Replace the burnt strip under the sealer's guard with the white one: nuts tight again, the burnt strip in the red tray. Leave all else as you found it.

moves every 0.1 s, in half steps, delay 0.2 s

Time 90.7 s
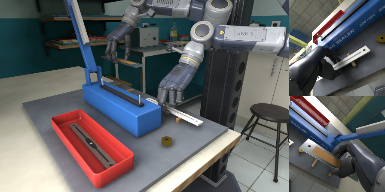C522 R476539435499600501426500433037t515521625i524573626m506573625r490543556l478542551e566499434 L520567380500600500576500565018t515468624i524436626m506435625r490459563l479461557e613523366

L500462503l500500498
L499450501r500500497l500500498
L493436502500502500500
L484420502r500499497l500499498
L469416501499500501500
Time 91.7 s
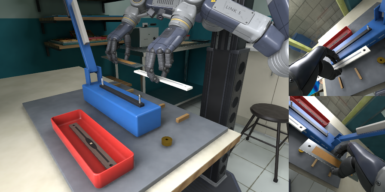C522 R476539435498600501426500433037t515521625i524573626m506573625r490543556l478542551e566499434 L506540379500600500577500564017t515468624i524437625m507436625r490458557l478459552e587523364

L412506503e429472491
L422516501e445476497
L443522502
L472526501
L492522500
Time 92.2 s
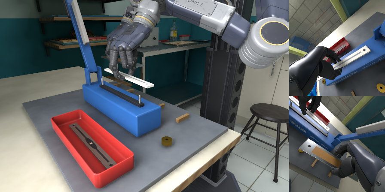C522 R476539435498600501426500433037t515521625i524573626m506573625r490543556l478542551e567499434 L483541379501600500577499564017t515468624i524437625m507436625r490457556l478458551e568516362

hold
hold
hold
hold
L501500501500498500500
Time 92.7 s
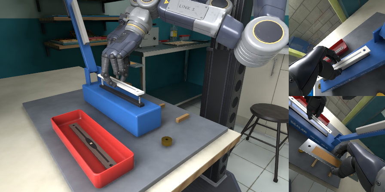C522 R476539435499600501426500433037t515521625i524573626m506573625r490543556l478542551e566499434 L481544379500600500577500564017t515468624i524437625m507436625r490457556l478458551e569517363

L501500501499496499500
L502498504499496499500
L502498504497496500500
L501502501
L501504501
L501506501
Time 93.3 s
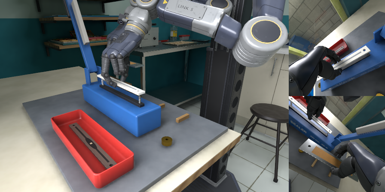C522 R476539435499600501426500433037t515521625i524573626m506573625r490543556l478542551e566499434 L481544380500600499575501567017t515468624i524437625m507436625r490457556l478458551e568517364

L501506501
L501508501
L501508501
L501510501
L501512501
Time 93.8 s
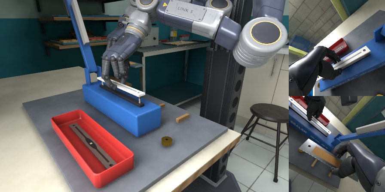C522 R476539435499600501426500433037t515521625i524573626m506573625r490543556l478542551e566499434 L481547380500600499575501567017t515468624i524437625m507436625r490457556l478458551e569518364

L501514501
L501512501
L501510501
L501508501
L500506503
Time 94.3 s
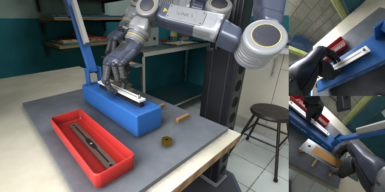C522 R476539435499600501426500433037t515521625i524573626m506573625r490543556l478542551e566499434 L481550379500600499575501567017t515468624i524437625m507436625r490457556l478458551e570519365

L500504503
hold
Rt502517496i499491498
hold
hold
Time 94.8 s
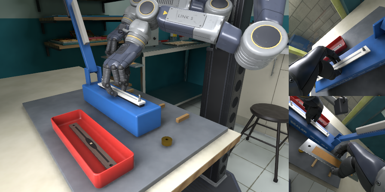C522 R476539435499600501426500433037t515521625i524573626m506573625r490543556l478542551e566499434 L481551380500600499575501567017t515468624i524437625m507436625r490457556l478458551e570519365

Lt501492498i499504499m500504499
Lt500499500i500501500m500501500
Lt500501500i500499500m500499500
Lt500502500i500497500m500497500
Lt500503500i500496500m500496500
Lt500507500i500494500m500494500r500501502l500501501
L501498501m500496500r500502504l500502504
Lr500501503l500501503
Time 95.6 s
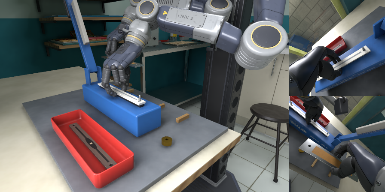C522 R476539435499600501426500433037t516521625i524572625m506573625r490543556l478542551e566499434 L481552380500600499575501567025t514472624i524433626m507432625r490457556l478458551e570519365

Li499499500r500501506l501501506
Ll501501504
L501490501r500501505l501501504
L501478501r500500502
L506464497r500500502
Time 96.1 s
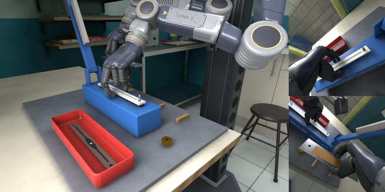C522 R476539435499600501426500433037t516521625i524572625m506573625r490543556l478542551e566499434 L481551379500600499575501567034t514477624i523429626m507429625r490460564l479461558e570519365

L512454490e497486480
R507498496 L527458471e516490477
R516498483 L547470448e545502479
R531498464 L560484433501502499500e569512485
R546498445500502500500 L567494429501506499500e582516492
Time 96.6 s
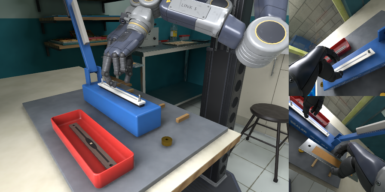C522 R477539434499600501426500433037t516520625i524572625m506573625r490543556l478542551e569498435 L485542374500600499575501567034t514477624i523429626m507429625r490460566l479461559e574517361

R553496429 L570498429500512500500e589514496
R554496422500502500500 L571502430500516500500e591512503
R550498418 L569504430500518500500e588510509
R543498414500502500500 L569502430500518500500e584506513
R528498411 L567502434500516500500e574502515
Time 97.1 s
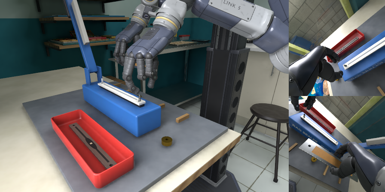C522 R489539416499600501425500434037t516520625i524572625m506573625r490543556l478542551e585483442 L503541354500600499581500559034t514477624i523429626m507429625r490460566l479461559e598521361

R511496409499502501500 L565504440500514500500e564498514
R488498414 L552504450500512500500
R461500422 L537500466
R446506432e440500441 L519500482500502500500
R443514441
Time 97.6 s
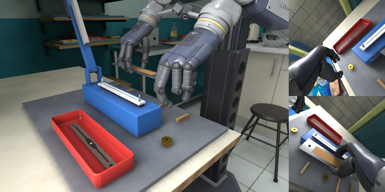C522 R492538391499600501424500435037t516520625i524572625m506573625r490543556l478542551e580476434 L519542337499600500588501548034t514477624i523429626m507429625r490460566l479461559e613521364

R458522457 L501498501
R480526481
R496520496
hold
hold
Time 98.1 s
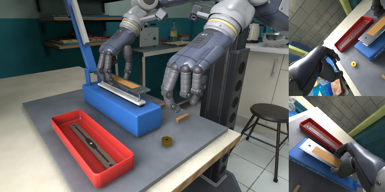C522 R481544379499600501424500435037t516520625i524572625m506573625r490543556l478542551e570479427 L520542336499600500588501547034t514477624i523429626m507429625r490460566l479461559e614521364

hold
Rt500518496
hold
hold
hold
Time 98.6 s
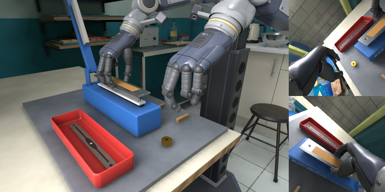C522 R481544379499600501424500435037t515521625i524572625m506573625r490543556l478542551e570479427 L520542336499600500588501547034t514477624i523429626m507429625r490460566l479461559e614521364

R500498506
hold
hold
hold
R499498501499504499500
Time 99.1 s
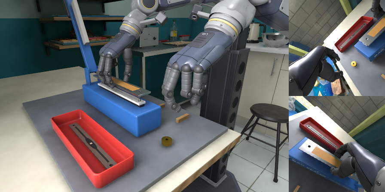C522 R481544379499600501424500435037t515521625i524572625m506573625r490543556l478542551e570479427 L521542336499600500588501547034t514477624i523429626m507429625r490460566l479461559e614521364

R499498501497504497500
R500502503
R502504504499502499500
R500506503
R500506503
R500508503t502517496
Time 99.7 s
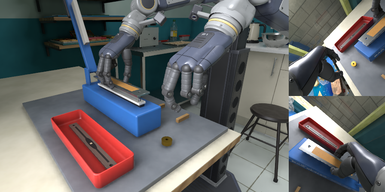C522 R481545379500600500422500437037t515521625i524572625m506573625r490543556l478542551e570479426 L521542336499600500588501547034t514477624i523429626m507429625r490460566l479461559e614521364

R500508503
R500508503
R500510503
R500510503
R500508503
